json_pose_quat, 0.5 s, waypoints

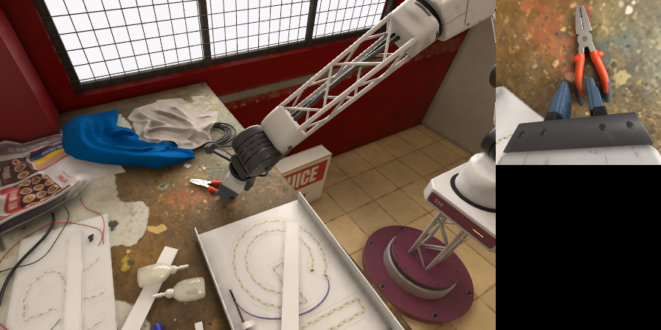R 996 -265 32, 33 -32 -89, -69 -72 1, 27. Camera 1179 237 622, -33 -65 -68, -89 45 0
{"arm": {"position": [0.996, -0.265, 0.032], "rotation": [0.092, 0.902, -0.359, 0.221], "gripper": 0.027}}

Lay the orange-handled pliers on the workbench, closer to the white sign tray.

{"arm": {"position": [0.964, -0.234, 0.111], "rotation": [0.102, 0.894, -0.357, 0.252], "gripper": 0.066}}
